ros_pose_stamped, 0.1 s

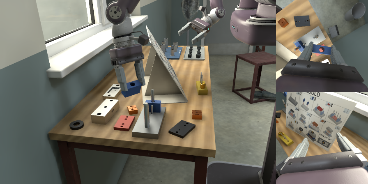R 349 -223 201, 68 59 -44, 73 -62 30, 94. L 474 402 178, -19 17 -97, 65 76 0, 58. Base. Camera 261 1078 471, 26 -87 -41, -97 -26 -6
right_pose: {position: {x: 0.3488, y: -0.2227, z: 0.2006}, orientation: {x: -0.734, y: -0.425, z: -0.520, w: 0.100}}
right_gripper: {position: 0.0940}
left_pose: {position: {x: 0.4741, y: 0.4025, z: 0.1781}, orientation: {x: -0.343, y: -0.930, z: -0.047, w: 0.120}}
left_gripper: {position: 0.0578}
base: {forward: 0.0000, left: 0.0000, turn_left: 0.000}

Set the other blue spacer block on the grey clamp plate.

right_pose: {position: {x: 0.3487, y: -0.2228, z: 0.2007}, orientation: {x: -0.734, y: -0.425, z: -0.520, w: 0.099}}
left_pose: {position: {x: 0.4620, y: 0.4037, z: 0.1777}, orientation: {x: -0.453, y: -0.871, z: -0.092, w: 0.168}}
left_gripper: {position: 0.0475}
base: {forward: 0.0000, left: -0.0001, turn_left: 0.000}
